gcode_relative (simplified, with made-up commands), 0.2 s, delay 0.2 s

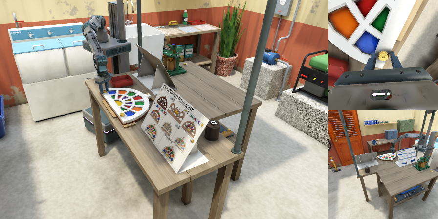R 442 584 52, 1 0 -100, 99 16 1, 40. Base. Camera 1293 1936 870, -63 -57 -53, -68 73 3

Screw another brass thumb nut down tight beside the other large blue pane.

G91 G1 X0.0 Y1.0 Z0.3 A0.0 B0.0 C-25.3 S8.3
